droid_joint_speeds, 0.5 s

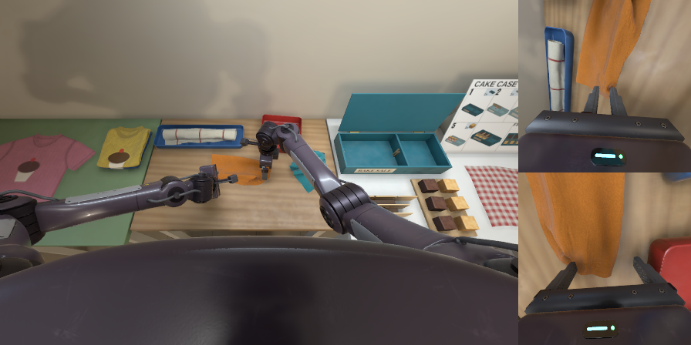R joints 34 -5 -25 44 -40 -74 -22, 544 -28 15, -1 0 -100, 99 -10 -1, 106. L joints 38 51 -87 106 -7 -54 11, 466 167 62, 59 0 -81, -80 -12 -58, 20. Torso joints 864. Base. Head 0 62. Camera 120 2 756, 47 0 -88, 0 -100 0

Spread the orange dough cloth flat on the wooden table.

[-0.19, 0.07, 0.04, 0.54, -0.15, -0.22, 0.18, 0.03, 0.00, 0.00, 0.00, 0.00, 0.00, 0.00, 0.00, 0.82, 0.000, 0.000, 0.000, 0.000, 0.00, 0.00]
